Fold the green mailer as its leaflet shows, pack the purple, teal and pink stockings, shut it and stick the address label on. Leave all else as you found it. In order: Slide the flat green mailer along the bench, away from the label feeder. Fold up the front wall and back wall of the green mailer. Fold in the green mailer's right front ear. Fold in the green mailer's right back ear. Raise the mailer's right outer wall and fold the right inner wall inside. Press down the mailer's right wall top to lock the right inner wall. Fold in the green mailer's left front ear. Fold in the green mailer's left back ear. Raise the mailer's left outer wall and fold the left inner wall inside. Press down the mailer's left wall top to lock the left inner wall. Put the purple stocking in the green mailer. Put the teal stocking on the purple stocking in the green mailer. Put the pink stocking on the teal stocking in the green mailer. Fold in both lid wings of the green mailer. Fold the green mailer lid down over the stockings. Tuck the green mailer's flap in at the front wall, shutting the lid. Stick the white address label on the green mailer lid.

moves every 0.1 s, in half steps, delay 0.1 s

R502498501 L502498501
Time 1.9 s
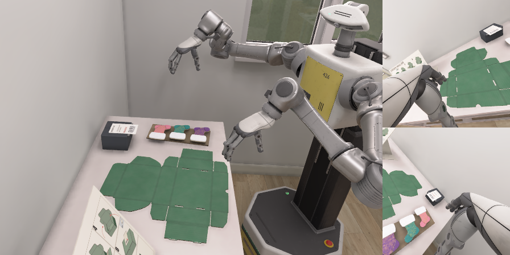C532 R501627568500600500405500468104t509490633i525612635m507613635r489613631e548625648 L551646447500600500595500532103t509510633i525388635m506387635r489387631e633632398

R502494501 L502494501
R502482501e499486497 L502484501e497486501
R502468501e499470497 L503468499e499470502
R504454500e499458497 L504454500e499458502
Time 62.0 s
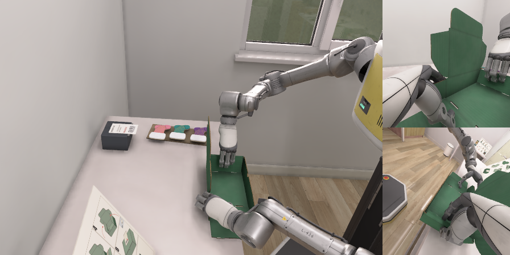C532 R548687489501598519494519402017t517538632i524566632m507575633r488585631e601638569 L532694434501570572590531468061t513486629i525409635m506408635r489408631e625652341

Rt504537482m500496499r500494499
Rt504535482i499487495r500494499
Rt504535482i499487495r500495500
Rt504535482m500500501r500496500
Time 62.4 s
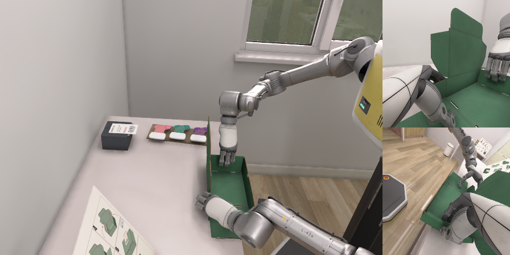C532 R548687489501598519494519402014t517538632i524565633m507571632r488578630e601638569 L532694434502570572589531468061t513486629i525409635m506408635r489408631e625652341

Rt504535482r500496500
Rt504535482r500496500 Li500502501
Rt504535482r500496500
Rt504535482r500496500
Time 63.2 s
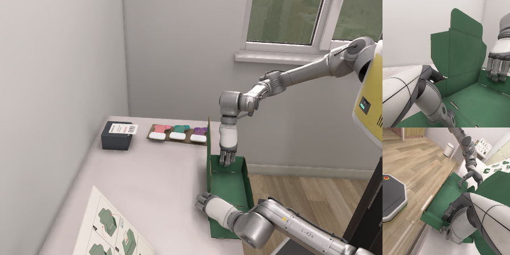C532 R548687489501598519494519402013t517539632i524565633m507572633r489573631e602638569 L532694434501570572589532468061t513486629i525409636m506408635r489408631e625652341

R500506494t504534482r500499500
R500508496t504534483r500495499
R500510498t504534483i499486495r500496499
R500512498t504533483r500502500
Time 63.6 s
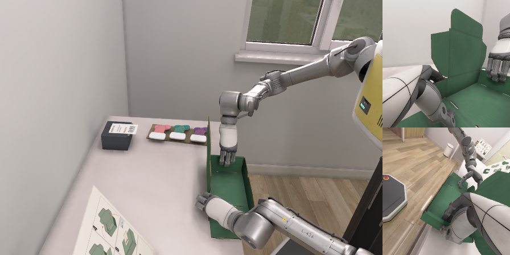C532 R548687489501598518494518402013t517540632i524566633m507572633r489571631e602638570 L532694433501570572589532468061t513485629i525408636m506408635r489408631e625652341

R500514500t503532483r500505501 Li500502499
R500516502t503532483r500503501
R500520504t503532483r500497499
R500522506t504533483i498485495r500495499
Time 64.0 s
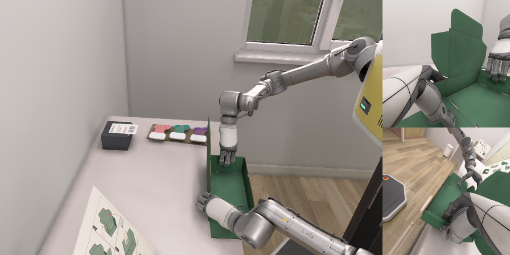C532 R548687489501598518494518402012t517541631i524567633m507572633r489575631e602638570 L532694433501569572589532468060t513485629i525408635m506408635r489408631e625652341

R500524508t504532483r500498499
R500526508t503532484r500503501
R500528510t503531484r500504501
R500530512t503531484r500501500
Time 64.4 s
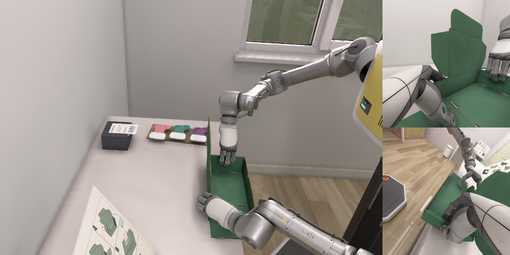C532 R548688490501599517494517402012t517542631i524569633m507572633r489574631e603638571 L532694433501569572589532468060t513484629i525407635m506408635r489408631e625652341

R500532512t503530484r500498499 Li499504501
R500534514t503530484r500496499
R500536516t503530484
R500538518t503530484r500499500
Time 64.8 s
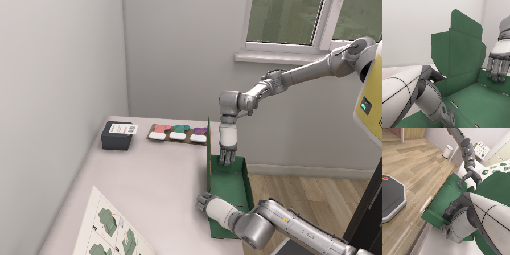C532 R548688490500599516494516401012t518543631i524570633m507573633r489572630e603638571 L532694433501569572589532468060t513484629i524407636m506408635r489408631e625652341

R500540518t503529484r500501501
Rt503529484 Li500505500
Rt503529484
Rt503528484r500501500 Li501505500
Rt503528485
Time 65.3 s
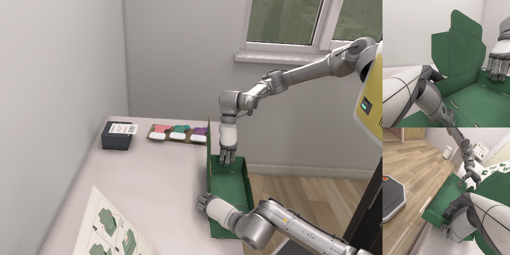C532 R548688490500599515495515401012t518544630i524571633m507574633r489573631e604639572 L533694433501569572589532468060t513484629i524407636m506408635r489408631e625652342

R502540514508502498500t503528485 Li501506500
Rt503528485r500498499
R504538512508504498500t503528485r500497499 Li500506499
Rt503528485r500497499
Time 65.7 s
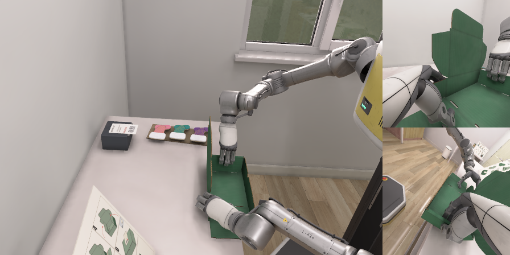C532 R548688490500599515494515401012t518544630i524571633m507574633r488574631e604639572 L533694433501569572589532468059t513484629i525408636m506408635r489408631e625652342

Rt503528485r500496499
Rt503528485
Rt503528485
Rt503528485r500497500
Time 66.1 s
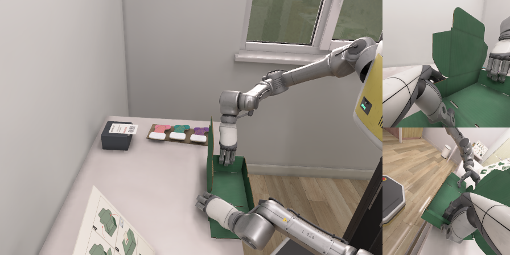C532 R548688490500599516493516401012t518544630i524571633m507574633r488573631e604639572 L532694433501569572589532468059t513484629i525409635m506408635r489408631e625652342

R504538512508500498500t503528485
Rt503528485r500498500 Li499504500
Rt503528485r500501500
Rt503528485
Rt503528485r500499500 Li500504501
Rt503528485r500496499
Rt503528485r500497499
Rt503528485r500499500
Rt503528485r500498500
Rt503528485
Rt503528485r500499500 Li500503500
Rt503528485
Rt503528485
Rt503528485 Li500503499
Rt503528485
Rt503528485
Rt503528485
Rt503528485
Rt503528485
Rt503528485
Rt503528485
Rt503528485
Rt503528485 Li500502501
Rt503528485
Rt503528485
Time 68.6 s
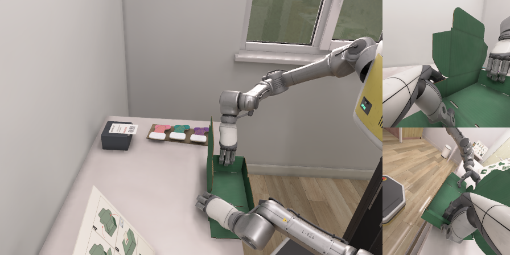C532 R548688490500599516493516401012t518544630i524571633m507574633r488574631e604639572 L532694433501569572589532468059t513484629i525409635m506408635r489408631e625652341

Rt503528485
Rt503528485 Li501503500
Rt503528485
Rt503528485
Rt503528485 Li500503499
Rt503528485
Rt503528485
Rt503528485
Rt503528485
R504536512t501516493i499489498m500498500r500499500
R504528508t500502500i500499500m500499500r500499500
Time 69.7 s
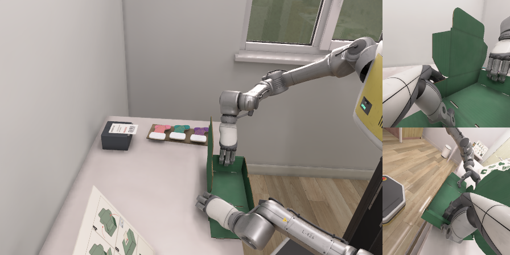C532 R548688490500599516493516402012t518544630i524571633m507574633r488574631e604639572 L532694433501569572589532468059t513484629i525408635m506408635r489408631e625652342

R504520504t500499500i500501500m500501500r500501500
R502510502
R500500500t500500499i500499500m500501500r500501500 Li500502501
R500500496i500499500m500501500r500501500
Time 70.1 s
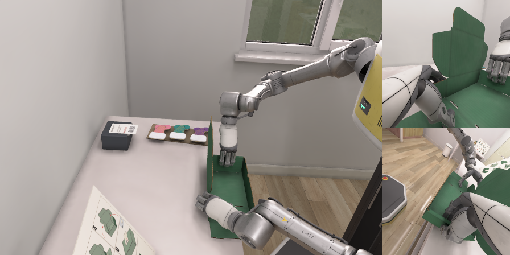C532 R548688490501598518493518402017t517541631i524574633m507576633r488575631e604639571 L532694433501569572589531468060t513485629i525409635m506408635r489408631e625652341

R500502494t500497500i500503500m500504500r500504500
R500508496r500504500
R500510496i500503500m500501500r500502500
R500512496t500500499m500499500
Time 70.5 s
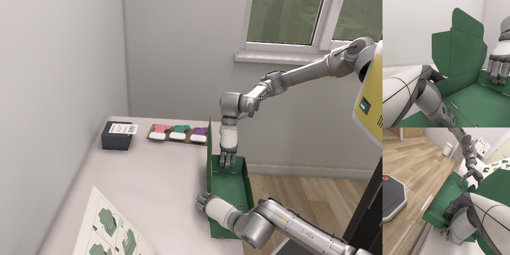C532 R549689489501598519493519402024t517538631i524577633m507579633r488579631e603639570 L532694433501569572589532468060t513485629i525409636m506408635r489408631e625652341

R498512496m500498500r500499500 Li500501500
R498514496t500502499m500498500
R498514496t499494502i501505502m500503502 Li500501499
R498514494t498492503i501504502m500504502r500499500
